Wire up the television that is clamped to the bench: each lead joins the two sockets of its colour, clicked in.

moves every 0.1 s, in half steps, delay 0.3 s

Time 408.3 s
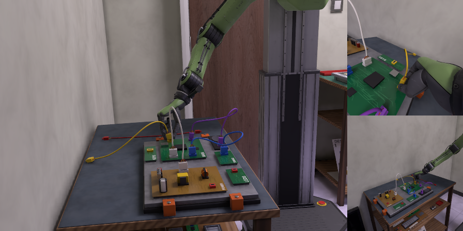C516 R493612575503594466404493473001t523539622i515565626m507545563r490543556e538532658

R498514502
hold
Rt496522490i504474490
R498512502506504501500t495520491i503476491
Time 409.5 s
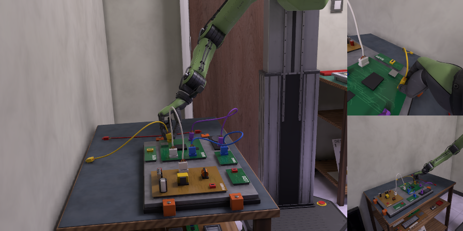C516 R493611575500596471402494480002t521538623i515565626m507545563r490543556e539533655

Rt497518493i503483495
Rt497519492i503481494
R494506503502498500500t498521491i504480493
R494504503502494502500i504479493
R492502503502498500500
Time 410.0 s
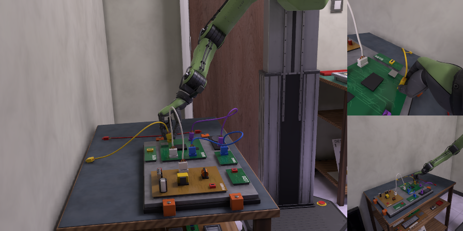C516 R493611575499596472402494480003t521537623i515565626m507545563r490543556e540533655

R492500503502506500500
R494500503500504500500
R494500503500498500500
R494500503500496502500
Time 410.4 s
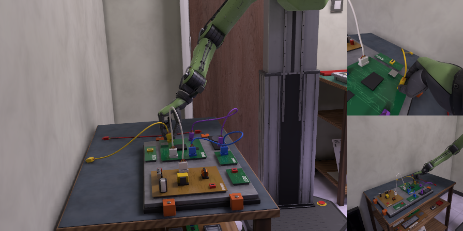C516 R493611575499596472402493479002t522537623i516565626m507545563r490543556e539533655

hold
hold
R494502501508500503500i502480494
R496502504513498506500t498519492i502482494
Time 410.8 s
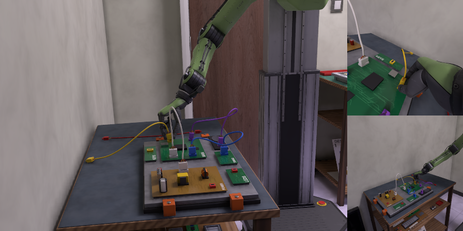C516 R493611575500596472403493477002t522537623i516565626m507545563r490543556e539532656

R496502504517498506500t498517493i502483495
R498502504519498506500t498516494i502484495
R498502504520498504500
R498502504520500504500t497515494
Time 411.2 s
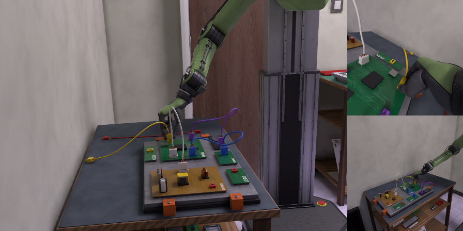C516 R493611575498598478403492476002t522538623i516565626m507545563r490543556e540533654

R500502504520500502500t497514495
R499502506518500502500i502484495
hold
hold
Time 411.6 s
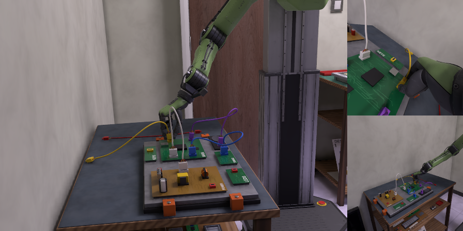C516 R493611575495599491404493473002t522538623i515565626m507545563r490543556e541534650

Ri503485496
hold
Rt495511497i503482494
hold
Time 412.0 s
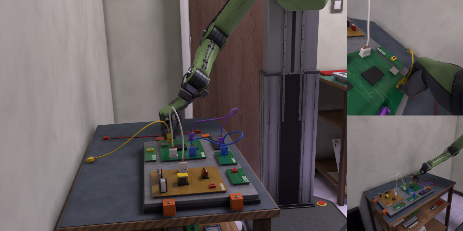C516 R493611575495600494404493473002t522538623i515565626m507545563r490543556e541534649

Rt495513495i503480493
R499504506502498500500t497519492i504476491
R500506504502496500500t497520492i504475491
R500506504502494500500t497520492
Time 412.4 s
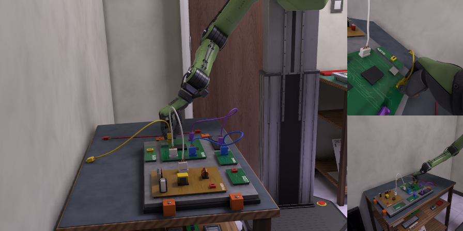C516 R493611575495600494404493473003t521536624i515564626m507545563r490543556e541534649

R500506504504492500500
R500508504504490502500i502475490
R500508504502492500500
R500508504502498500500
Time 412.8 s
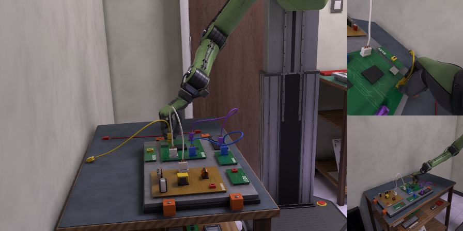C516 R493611575494600495405493469003t522537624i518564626m507545563r490543556e541534649

R500508504500506498500
R500510504500512496500
R500510504500514496500
R500510504500512496500
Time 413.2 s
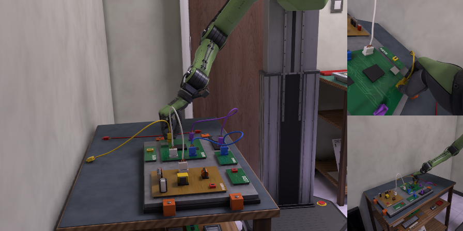C516 R493611575494600495406492467003t522537624i517564626m507545563r490543556e541534650

R500510504500512496500
R500510504500504498500
R500512504502496500500
R500512504504490500500
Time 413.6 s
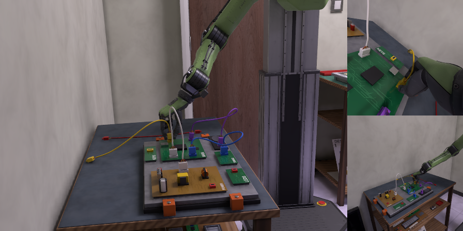C516 R493611575495600494403494476003t520536624i517564626m507545563r490543556e542534648

R500512504504490500500
hold
hold
R500492504502500502500
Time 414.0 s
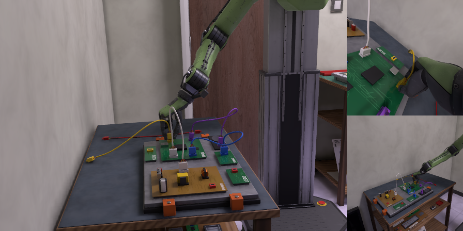C516 R493611575494600494405493471003t520536624i517564626m507545563r490543556e542534649

R497470508505500507500
R477446528520496514500t497519492i502477491
R458430548534490522500
R444436570543488525500
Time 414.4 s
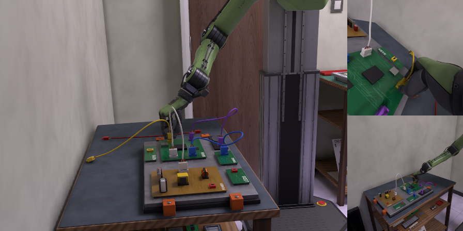C516 R493610575493600495405492470003t520536624i517564626m507545563r490543556e541534649

R438454581548490524500
R439472592550496518500t499519493i504478492
R446486600549500514500
R453498607547502511500
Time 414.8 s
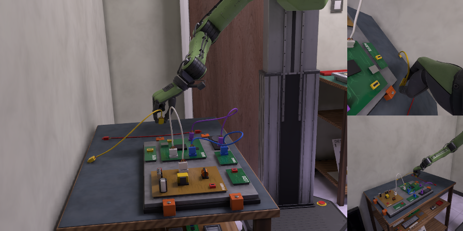C516 R482596589476595522409486460004t518536624i515563626m507545563r490543556e532526656

R457504612543504507500t500519493
R463508612542508505500
R467510613540510503500
R471514615538510500500
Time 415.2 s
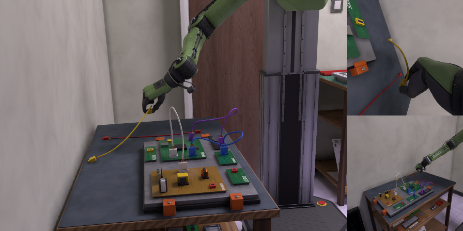C516 R471595612470580552410493458004t517535624i515563626m507545563r490543556e529522660

R475512612534510500500
R484508589526508499500
R491504561518504500500
R497500530510502499500
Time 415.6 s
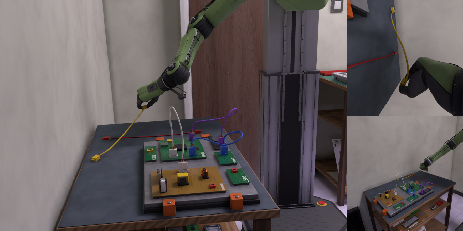C516 R465597636473562573407503463004t517535624i515563626m507545563r490543556e529522664

hold
hold
hold
hold
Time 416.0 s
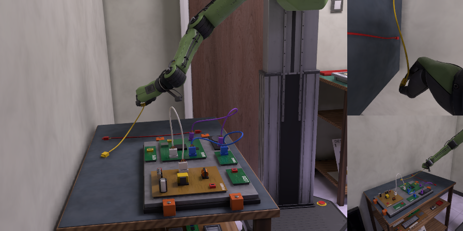C516 R464597645475555579406507466004t517535624i515563626m507545563r490543556e529522665

Rt502519493i504479493
R500504500
R500516500e500514500
R502532500e500532500
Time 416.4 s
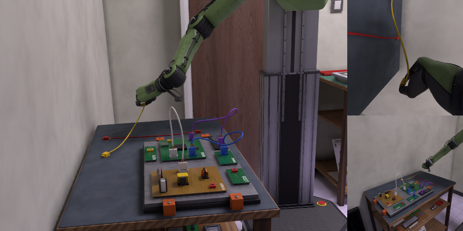C516 R464597645475555579406507466004t517535624i516563626m507545563r490543556e529522665

R502546500e500546500
R500556500e502550496
R500558500e502552496
R500554498e502550496
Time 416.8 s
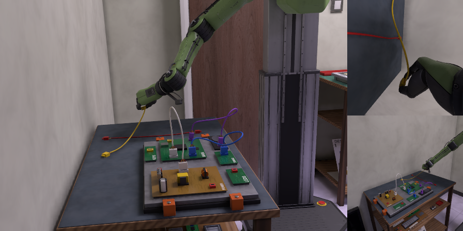C516 R464602645475556579406507466004t518535624i518563626m507545563r490543556e529525665

R500550498t503520493e500548498
R500548498e500546498
R500546498e500546500
R500536498e496540504
